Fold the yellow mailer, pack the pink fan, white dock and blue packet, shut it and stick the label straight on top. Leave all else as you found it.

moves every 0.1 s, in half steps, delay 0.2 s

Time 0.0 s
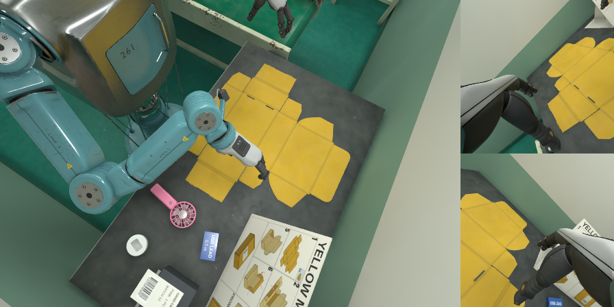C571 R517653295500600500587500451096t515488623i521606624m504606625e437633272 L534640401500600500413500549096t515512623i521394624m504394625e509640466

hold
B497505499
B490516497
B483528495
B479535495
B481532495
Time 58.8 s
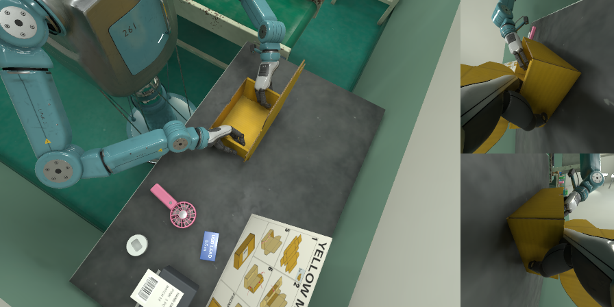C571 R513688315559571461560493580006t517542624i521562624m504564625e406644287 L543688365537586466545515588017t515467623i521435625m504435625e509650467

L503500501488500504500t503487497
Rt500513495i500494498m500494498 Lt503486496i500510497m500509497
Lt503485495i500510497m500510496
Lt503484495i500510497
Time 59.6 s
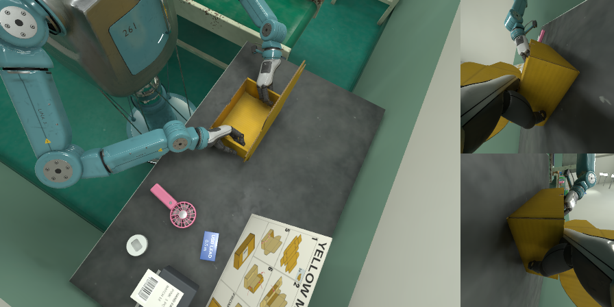C571 R513688315559571461560494579005t517542624i521561624m504563625e406644287 L544688366534583457544526586005t515463623i521444623m504441624e507651469

L499498498488498504500t504479491i500511496m500511495
L499498498492500502500t505478491m500512495
Lt505477490i499512495m501513494
L498498496498500501500
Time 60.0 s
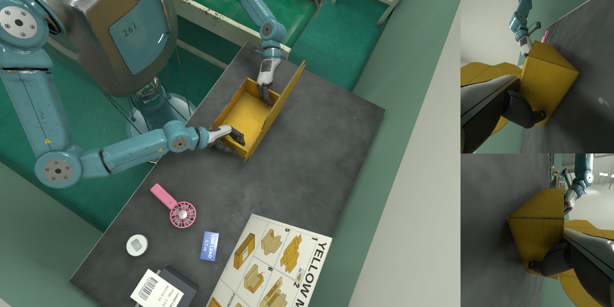C571 R513688315559571461560494579005t517542624i521561624m504563625e406644287 L544688366533581452543533584005t514462623i521444624m504440625e505652470

Lt505475489i499513494
hold
L496502497506498490500t505479492i500510496
L495504496515498476500t505483493i500508497m499511494
L494504494518496470500t504485495i500506498m499510495
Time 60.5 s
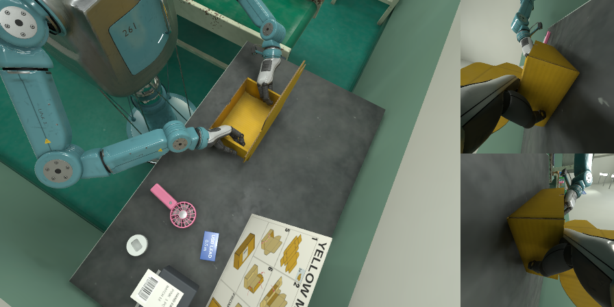C571 R513688315559571461560494579005t517542624i521561624m504563625e406644287 L544688366533581452543533584005t514462623i520445624m505441625e505652470

L495506496515496469500t503486495i499505498
L494508497509496470500t503487496m501509496
L495512498504496473500t503488496i500504499m501508496
L497516499501498477500
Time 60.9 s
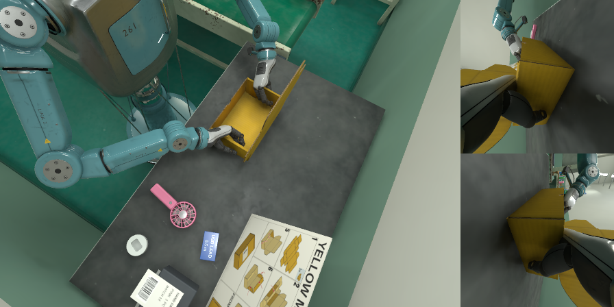C571 R513688315559571461560494579005t517542624i521561624m504563625e406644287 L544688365552577462546513588005t515463623i521444624m504442625e505652470

L497522499500498479500t502488496i500503499m500507496
L496526500499500485500
L496532502499500489500t500487496i499505498m500503499
L499532503
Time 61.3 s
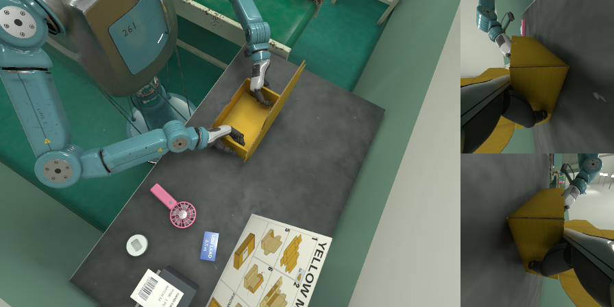C571 R513688315559571461560494579005t517542624i521561624m504563625e406644287 L543688365562570464545506589005t517464624i521444624m505443624e502655470

Li500504498
hold
hold
R499514498t500508497i499496499m500497499 L498528501t501492497i500503499m500502499
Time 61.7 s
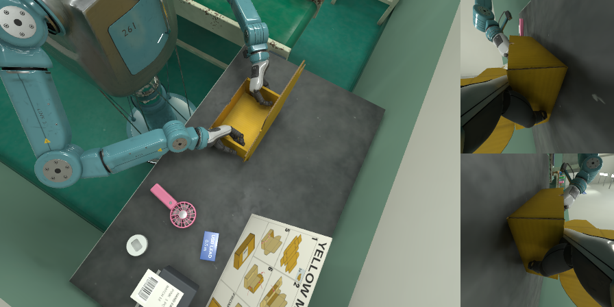C571 R513688315559571461560494579006t517542624i521562624m504564625e406644287 L543688365562570465545505589006t515464624i521444624m504443624e502655470

R501512497t500501500i500499500m500499500 L498526501t500499500i500501500m500501500
Rt500499500i500501500m500501500 L499524503t500501500i500499500m500499500
R499510498t500499500i500502500m500502500 L499522503t500501500i500498500m500498500
R499508498t500498500i500502500m500502500 L501520502t500501500i500497500m500497500
R497502499t500498500i500503500m500503500 L499512503t500502500i500497500m500497500
R493478504t499489500i500508501m500507500 L493480508t500508500i500492501m500492500
R488450507t499481500i500514501m500512500 L486444512t500514500i500485502m500487501
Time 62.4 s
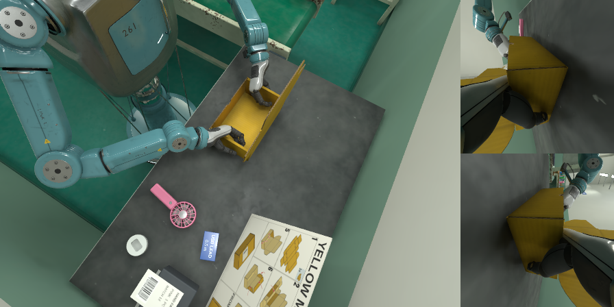C571 R513687315559570460560494579011t517539624i521564624m504566625e405644287 L543688365562570464545505589012t515467624i521442624m504440624e502655470

R483424511t499478500i500518501m500516500 L483414511t500517500i500481501m500483501
R481418510t499479500i500518500m500517500 L482410512t500517500i500481500m500483500
R476424502502500504500i500511500m500510500 L488420516499498503500i500488500m500488500
R466434487506500511500i500504500m500503500 L495434521498496510500
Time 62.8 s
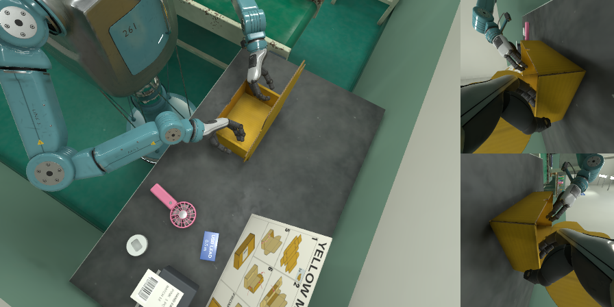C571 R509673317560569459560494580052t516517625i521584626m504584625e404640284 L540673368564567463545505589048t515485624i521422625m504422625e503652473

R449456459513500520500i500498500m500498500 L505448531500494521500
R434478431520500528500i500496500m500497500 L515458542501490531500
R424492413523502535500 L520466546501488536500
R420496409526502536500 L522472545499488537500
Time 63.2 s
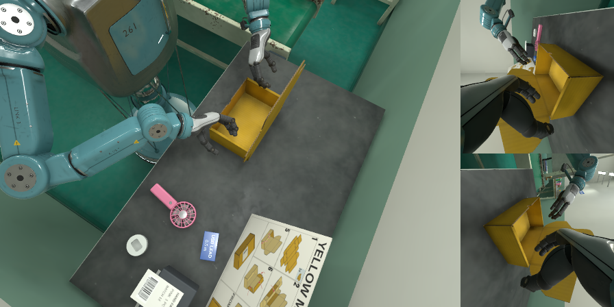C571 R499663309550579466561496579061t515510625i521586626m504586625e396626276 L540661374556576466540511591060t515491624i521416625m504416625e508646477

R419496407526502536500 L523474547500488538500
R420496405527502538500 L523474547502488538500
R424502409526502536500 L523474547502488538500
R430510415522502533500 L523474547502488538500
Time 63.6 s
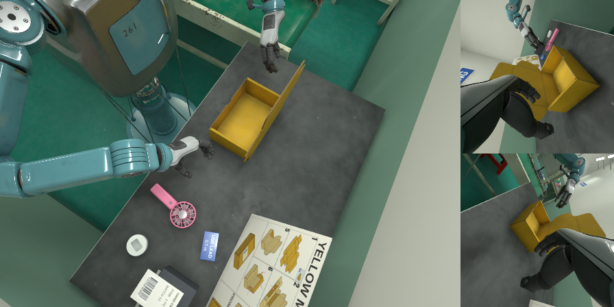C571 R480663290526595482563498578060t515509625i521584626m504585625e384614273 L544656385535589471527520594060t515491624i521416625m504416625e510639483

R440528430520502528500 L523476547502488538500
R452546444517502523500 L523476547501486536500
R463566456512500518500 L524478544501488536500
R471570468508500514500 L521480539501490531500
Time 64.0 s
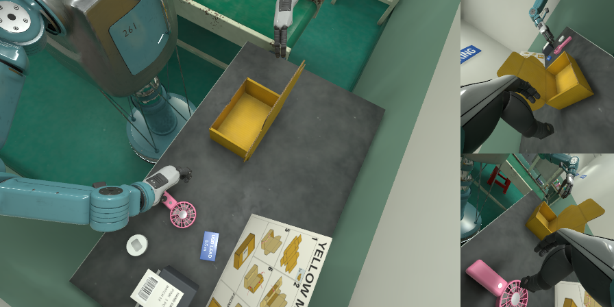C571 R467668276507600496564498577060t515509625i521584626m504585625e382613273 L548650395513596474512525596060t515491624i521416625m504416625e512634487

R483548482 L512488523500494518500
L503496510501498506500
hold
hold
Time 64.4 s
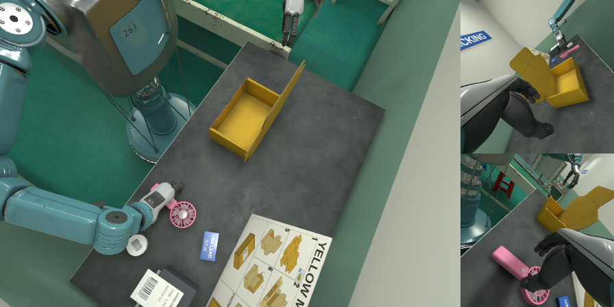C571 R462678272501600500564499577060t515509625i521584626m504585625e384616274 L550647400499597474504526597060t515491624i521416625m504416625e513632488

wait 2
R500500500501500502500
R498500501 L497498499
hold
L500500500
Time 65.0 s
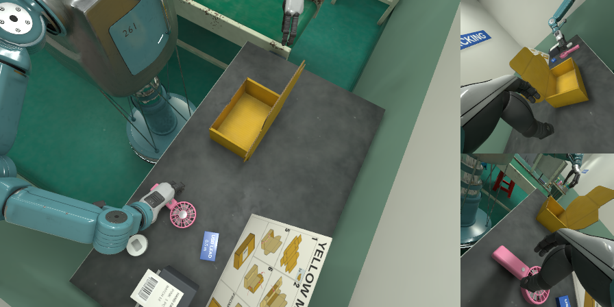C571 R462678272500600500564500577060t515509625i521584626m504585625e384616274 L550647400499597474504526597060t515491624i521416625m504416625e513632488

hold
hold
R500522500t500504500i500496500m500495500
R500544500
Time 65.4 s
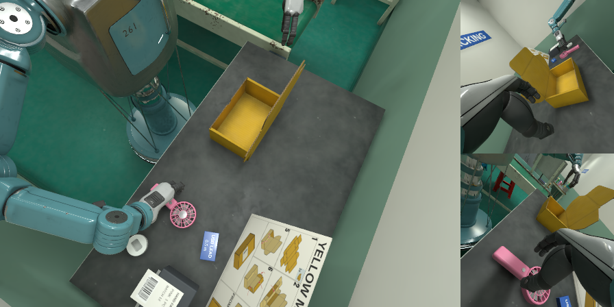C571 R462678272500600500564500577060t515509625i521584626m504585625e384616274 L550647400499597474504526597060t515491624i521416625m504416625e513632488

R500554500t500504500i500495500m500495500
R500550500t500504500i500495500m500495500
R500538500t500504500i500495500m500495500
R500524500t500504500i500495500m500495500
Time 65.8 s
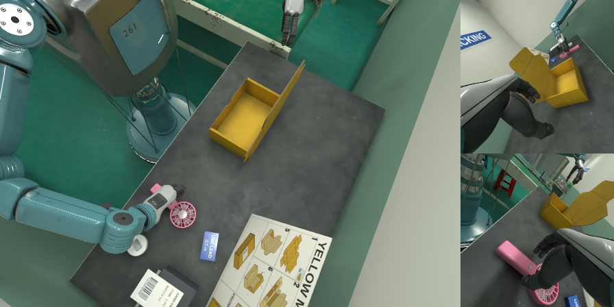C571 R462688272500600501564500577050t515514625i521579626m504579625e386621275 L550647400499597474504526597060t515491624i521416625m504416625e513632488

R500512500t500504500i500494500m500495500
Rt500504500i500494500m500495500
Rt500504500i500494500m500495500
Rt500505500i500494500m500495500
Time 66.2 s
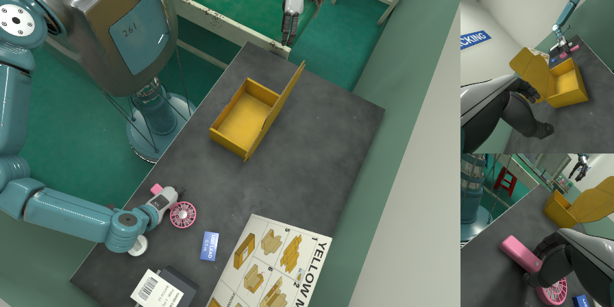C571 R462691272500600500564500577038t516518625i521572626m504572625e387622275 L550647400499597474504526597060t515491624i521416625m504416625e513632488

Rt500505500i500494500m500495500
Rt500505500i500496500m500495500
Rt500501500i500500499m500495500
Rt500508498i500494498m500499499
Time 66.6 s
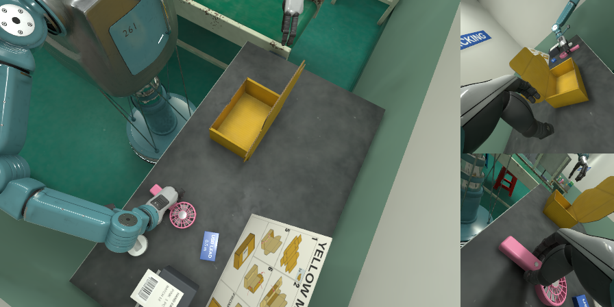C571 R462691272500600500564500577029t516522625i521566626m504567626e387622275 L550647400499597474504526597060t515491624i521416625m504416625e513632488

Rt501516496i500489497m500497498
Rt501522494i499486496m500495497
hold
Ri499486496m500493498
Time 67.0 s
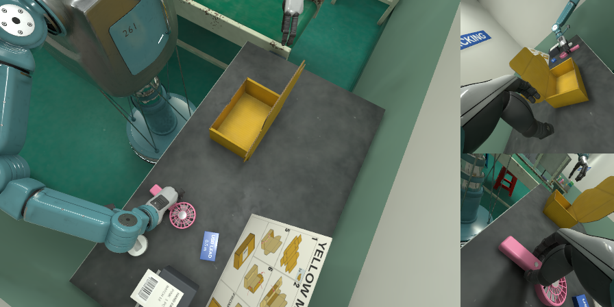C571 R462691272500600500564500577027t515524624i521565625m504566625e387622275 L550647400499597474504526597060t515491624i521416625m504416625e513632488

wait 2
R500488500
R500472500
R500440500e486468491
R501410502e484458491
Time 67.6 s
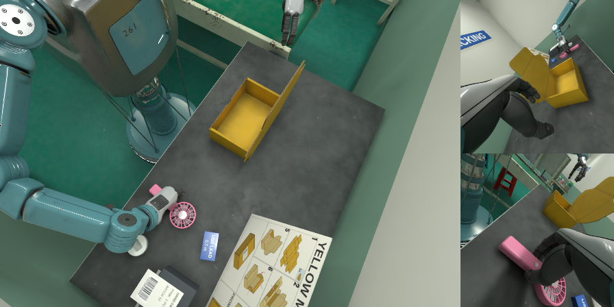C571 R462688272500600500564500577027t515524624i521565625m504566625e386621275 L550647400499597474504526597060t515491624i521416625m504416625e513632488

R500392500e485460492
R502394504500502500500e484462495
R513416516500512500500
R527438533500524500500
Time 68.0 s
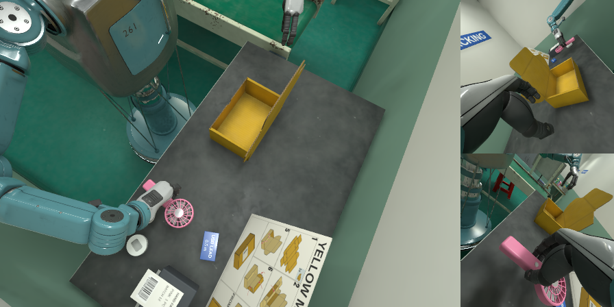C571 R462668272500600500565500576027t515524624i521565625m504566625e383612273 L550647400499597474504526597060t515491624i521416625m504416625e513632488

R543466554500538500500
R555488568500548500500
R561500576500554500500
R562500578502556499500
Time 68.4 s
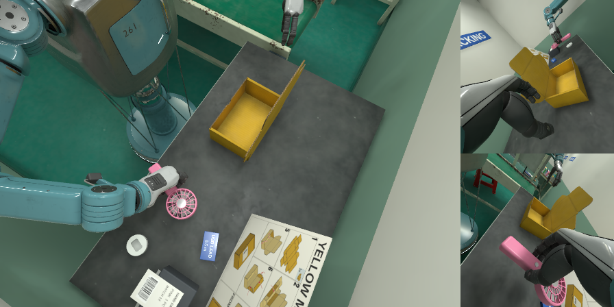C571 R470659282499600499582501557027t515524624i521565625m504566625e382610273 L550647400499597474504526597060t515491624i521416625m504416625e513632488

R562500578502554499500
R562500578502554499500
R562498578499556498500
R562498578499556498500t503521494
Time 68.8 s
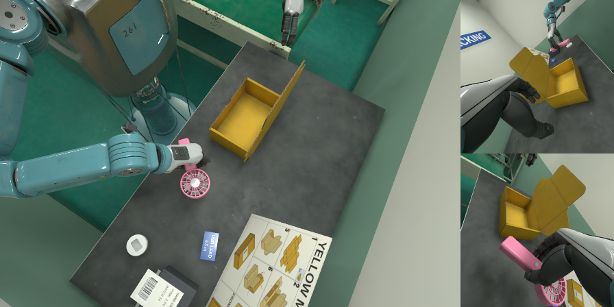C571 R484659299499600500598501521027t515524624i521565625m504566625e392615272 L550647400499597474504526597060t515491624i521416625m504416625e513632488

R564498577501556497500
R563498575501558497500
R561498576500558500500e627532550
R562498578500556500500e630524565
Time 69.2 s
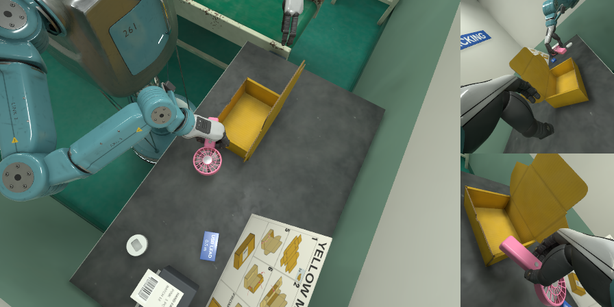C571 R497659316500600500598500480027t516524624i521565625m504566625e415624278 L550647400499597475504525597060t515491624i521416625m504416625e513632488

R565500579500556500500e629520581
R566504581500558500500e623518598
R567508575499556498500e610506604
R570516567499550498500e594484595
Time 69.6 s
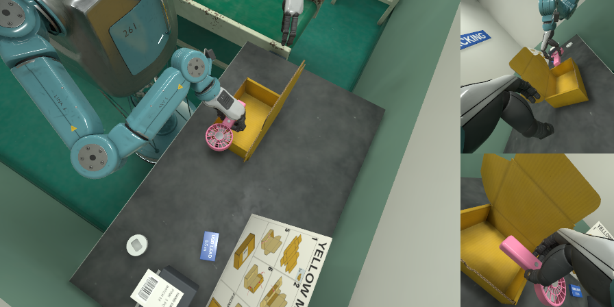C571 R511660332499600501581501442027t516524624i521565625m504566625e442629294 L550647400499597475504525597060t515491624i521416625m504416625e513632488

R573530547500542500500e576468579
R570538529500534500500e556476570
R543528513499520498500e528492544
hold
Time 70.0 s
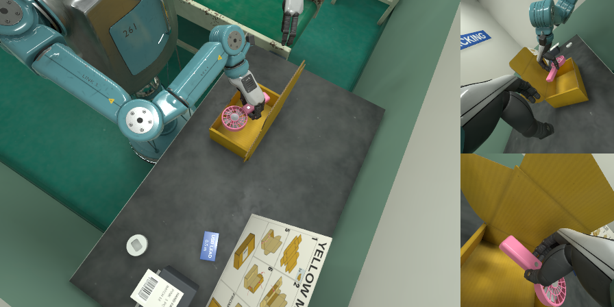C571 R526665343499600500558500419027t516524624i521565625m504566625e459625313 L550647400499597475504525597060t515491624i521416625m504416625e513632488

hold
hold
R499528498
R501556497
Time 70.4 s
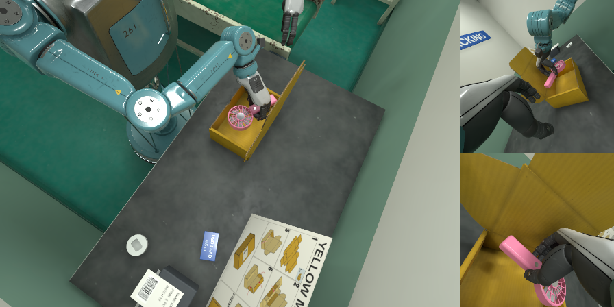C571 R528667343500600500556500417027t516524624i521565625m504566625e460625315 L550647400499597474504526597060t515491624i521416625m504416625e513632488

R499572498
R499572498500498500500t501520495m500493497
R500564500
R500554500
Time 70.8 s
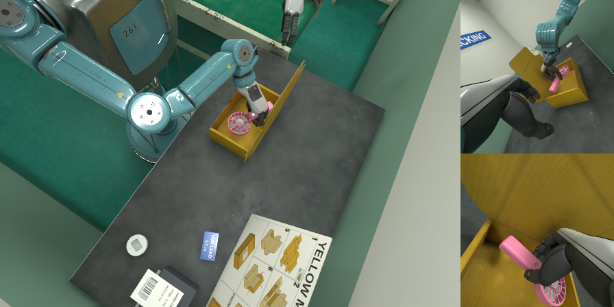C571 R528680343500600500556500417027t516524624i521565625m504566625e457631316 L550647400499597474504526597060t515491624i521416625m504416625e513632488

R498542501
R500528500e498504505
R500514500
hold
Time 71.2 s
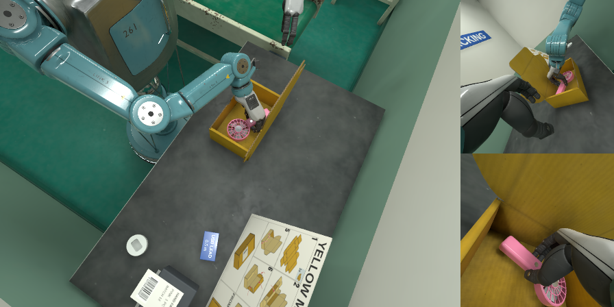C571 R528690343500600500557500418027t516524624i521565625m504566625e456635318 L550647400499597474504526597060t515491624i521416625m504416625e513632488

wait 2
R500498500t501511498i500493498m500497499
Rt500501500i500499500m500499500
R500496500t500499500i500501500m500501500
R500494500t500499500i500502500m500502500
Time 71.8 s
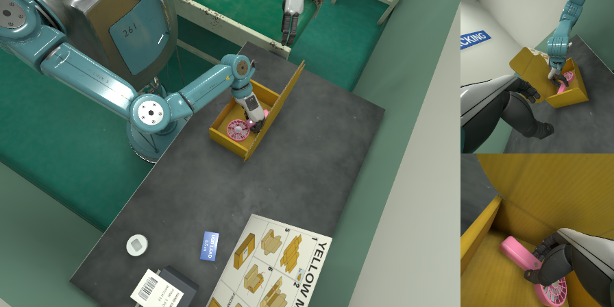C571 R528690343500600500557500418028t515523625i521565626m504566625e456634318 L550647400499597474504526597060t515491624i521416625m504416625e513632488

R500490500t500499500i500502500m500503500
R500482500t500498500i500503500m500503500
R496452502t500493500i500510500m500509500
R491418505t500488500i500514500m500513500
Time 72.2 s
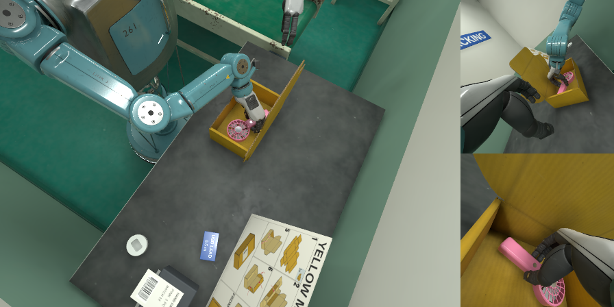C571 R528688343500600500557500418033t515521625i521568626m504569625e456634317 L550647400499597474504526597060t515491624i521416625m504416625e513632488

R488402504t500485500i500517500m500517500
R484406500t500483500i500517500m500517500e508460477
R468430474501496502500t500486500i500515500m500515500e493458449
R450456445501492502500t500492499e469450417
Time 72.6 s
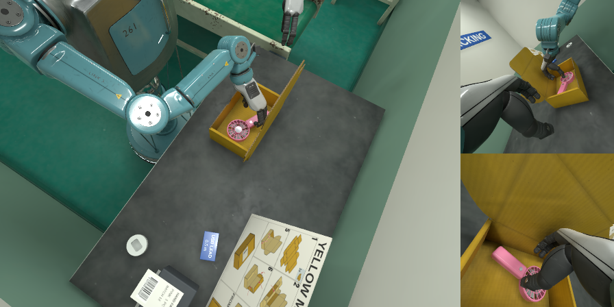C571 R525669343501600500557500418068t515505625i521588626m504587626e458627313 L550647400499597474504526597060t515491624i521416625m504416625e513632488

R433480418501490502500e443456397
R423494403500488500500e417474395
R419502398501488502500e397488401
R417500399501488502500e388488413
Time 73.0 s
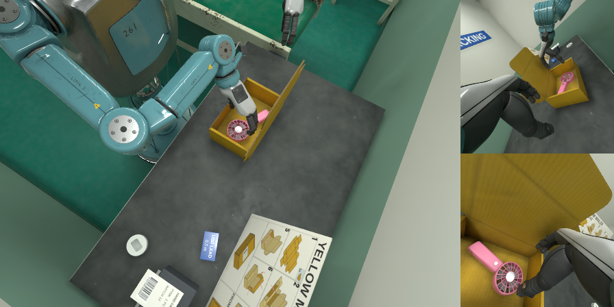C571 R512663328501600500563500422084t515497624i521597626m504596626e446619293 L550647400499597474504526597060t515491624i521416625m504416625e513632488

R417500399499488503500e379484422
R419500398498488501500e370484435
R420498397500488500500e362484449
R420498397500488500500e358476463
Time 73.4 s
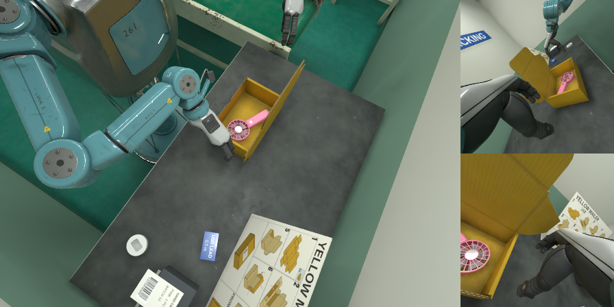C571 R494663306500600500570500428085t515497624i521597626m504596626e421616277 L550647400499597474504526597060t515491624i521416625m504416625e513632488

R419498398501486502500
R419498398501486502500
R418500397500488500500
R418500397500488500500
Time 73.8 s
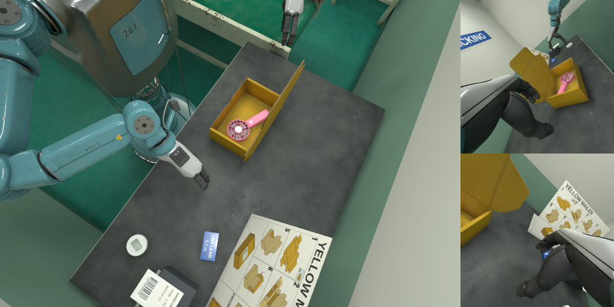C571 R477663285500600500577500436085t515497624i521597626m504596626e390609271 L550647400499597474504526597060t515491624i521416625m504416625e513632488

R420498397500488500500
R422500401500488500500
R428508407500490500500
R433520418500490500500
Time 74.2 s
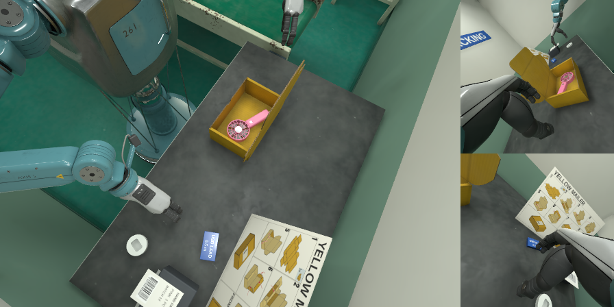C571 R460663263500600501582500443085t515497624i521597626m504596626e368601276 L550647400499597474504526597060t515491624i521416625m504416625e513632488

R441536427498490501500
R447550435498492501500
R453560441500492500500
R461558448500494500500
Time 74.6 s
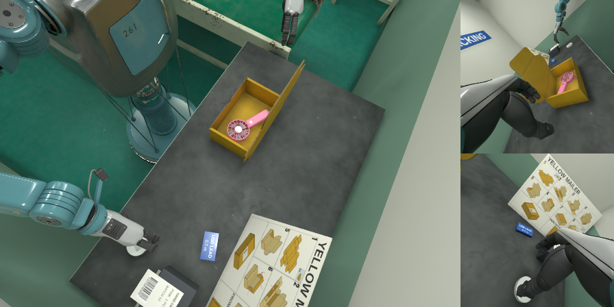C571 R447670247500600500586500449085t515497624i521597626m504596626e360598279 L550647400499597474504526597060t515491624i521416625m504416625e513632488

R476538468498496501500
hold
hold
hold
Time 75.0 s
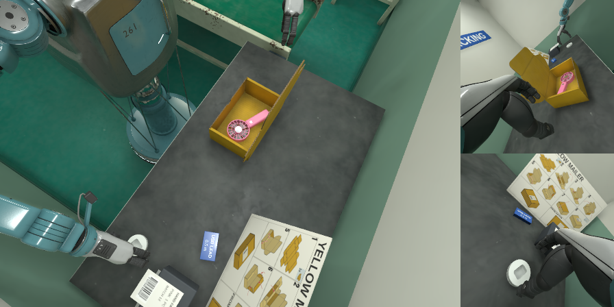C571 R441678240500600500588500452085t515497624i521597626m504596626e361599279 L550647400499597474504526597060t515491624i521416625m504416625e513632488

hold
hold
R500522500t500506501i500497500m500495500
R500546500
R500556500t500505500m500495500
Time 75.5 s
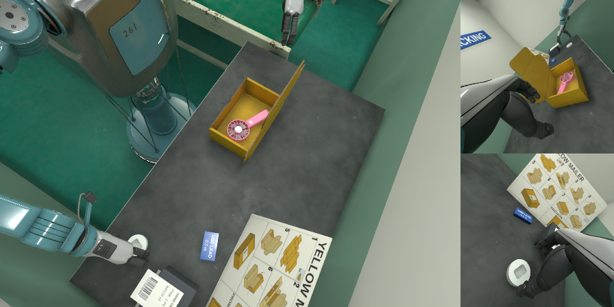C571 R441678240500600500587500451084t515497624i521597626m504596626e362599279 L550647400499597474504526597060t515491624i521416625m504416625e513632488

R501552502t500503500i500498500m500495500
R498540501t500503500i500497500m500495500
R500524500t500504500m500495500
R500512500i500498500m500495500
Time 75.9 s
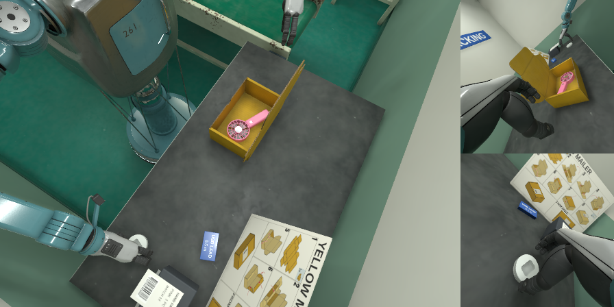C571 R441689240500600500588500452073t515503625i521593626m504589626e365603277 L550647400499597474504526597060t515491624i521416625m504416625e513632488

Rt500503500i500498500m500495500
Rt500503500i500498500m500495500
Rt500503500i500498500m500495500
Rt500503500i500497500m500495500
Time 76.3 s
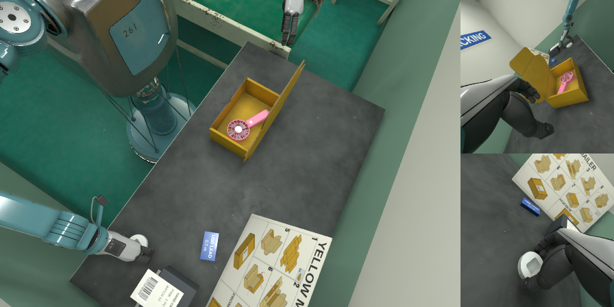C571 R441691240500600500587500452064t515507625i521590626m504583626e366604277 L550647400499597474504526597060t515491624i521416625m504416625e513632488

Rt500503500m500495500
Rt500499500i500498500m500499500
Ri500497500
hold
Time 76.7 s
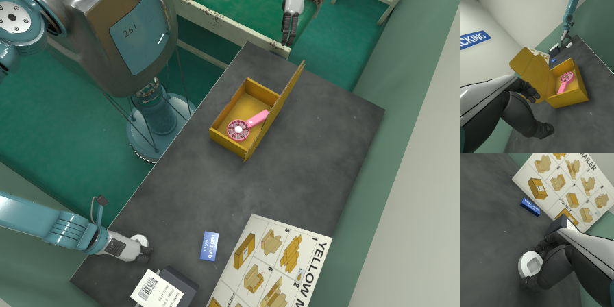C571 R441691240500600500587500452059t516508625i521587626m504579626e366604277 L550647400499597474504526597060t515491624i521416625m504416625e513632488

Rt500499500i500497500
Ri500497500
Ri500497500
Ri500497500
Ri500496500
Ri500495500
Ri500494500
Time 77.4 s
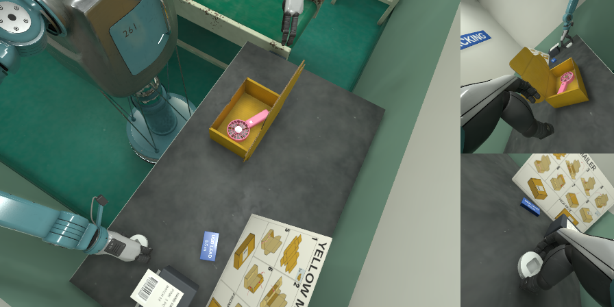C571 R441691240500600500587500452057t515507625i521580626m504579626e366604277 L550647400499597474504526597060t515491624i521416625m504416625e513632488

Ri500494500
Rt500505500i500497499m500498499
Rt500511500i500496499m500496499
Rt501516499i500493498m500495499
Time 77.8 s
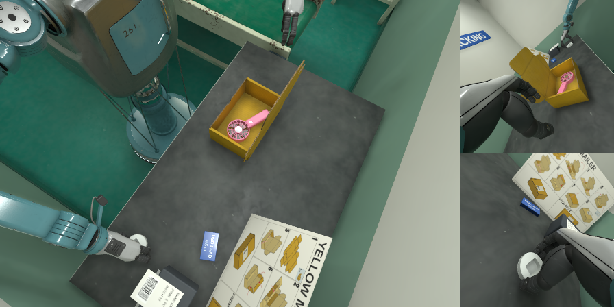C571 R441691240500600500587500452056t515506625i521576626m504578625e366604277 L550647400499597474504526597060t515491624i521416625m504416625e513632488

Rt501514499
Rt501514499i500490499m500495500
Rm500495499
hold
